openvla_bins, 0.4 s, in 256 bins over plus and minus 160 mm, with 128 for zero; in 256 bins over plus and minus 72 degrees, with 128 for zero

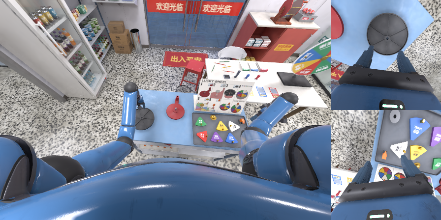R 659 53 787, 0 50 87, -93 32 -18, 83. L -198 -13 831, 0 50 86, -95 26 -15, 67. Base. Camera 904, 0 -50 -87

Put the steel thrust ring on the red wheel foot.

120 198 97 128 103 85 152 120 127 131 128 123 119 125 128 128 128
